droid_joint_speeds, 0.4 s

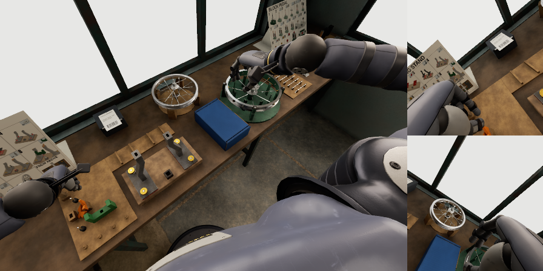R joints 84 93 -88 134 52 -50 50, 461 -340 389, 21 2 -98, 97 8 21, 33, tips 14 23 124, 24 71 125, 6 71 125, -10 40 66, -22 39 59. L joints 52 62 -82 125 22 -73 86, 459 247 204, 0 0 -100, -98 -21 0, 0, tips 15 -38 125, 16 -58 126, 6 -44 74, -10 -40 66, -21 -39 60. Torso joints 824. Base. Head -27 57. Camera 112 -31 773, 49 -25 -84, -45 -89 0

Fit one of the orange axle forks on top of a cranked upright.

[0.00, 0.00, 0.00, 0.01, 0.00, -0.01, 0.01, 0.66, 0.000, 0.000, 0.000, 0.000, 0.000, 0.000, 0.000, 0.000, 0.000, 0.000, 0.000, 0.000, 0.000, 0.000, 0.000, -0.10, 0.08, -0.01, -0.07, -0.07, 0.18, 0.06, 0.81, 0.000, 0.050, 0.000, -0.004, -0.045, 0.001, 0.000, 0.000, 0.000, 0.000, 0.000, 0.000, 0.000, 0.000, 0.000, 0.000, 0.000, 0.000, 0.000, 0.00, 0.00]
